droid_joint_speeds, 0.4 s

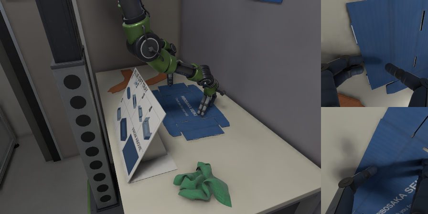R joints -12 6 57 40 -21 130, 527 -91 17, 12 7 -99, -86 -50 -14, 84, tips 0 -3 143, 12 97 133, -12 98 134. L joints 21 18 35 41 -95 38, 414 236 8, -8 -28 -96, -31 -91 29, 40, tips 0 29 129, 12 -29 131, -12 -28 131. Torso joints 843. Base. Camera -3 -937 625, 24 81 -53, 95 -30 -4

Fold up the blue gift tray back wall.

[0.00, 0.00, 0.00, 0.00, 0.00, 0.00, 0.33, 0.000, 0.000, 0.000, 0.000, 0.000, 0.000, 0.000, 0.000, 0.000, -0.05, -0.01, 0.03, -0.04, 0.01, 0.04, 0.68, 0.000, 0.000, 0.000, 0.000, 0.000, 0.000, 0.000, 0.000, 0.000, 0.000, 0.000, 0.000, 0.000]
